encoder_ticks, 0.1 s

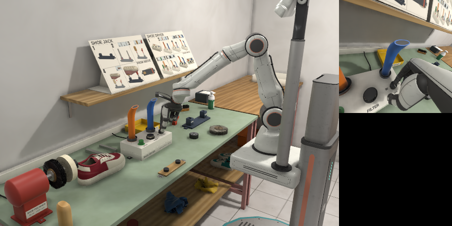R joints -29 12 118 -63 44 106, 604 196 111, 15 22 -96, 71 -70 -4, 19, tips 22 37 177, 21 93 177, 9 62 105, -14 57 94, -30 56 84. Torso joints 466. Base. Camera -460 1454 762, 59 -74 -32, -78 -63 0
1719,2183,3387,1331,2551,3249,19,22,37,177,21,93,177,9,62,105,-14,57,94,-30,56,84,466,0,0,2048

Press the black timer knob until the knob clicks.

1723,2201,3392,1341,2530,3259,22,22,36,177,21,99,179,9,62,105,-14,57,94,-30,56,84,464,0,0,2048
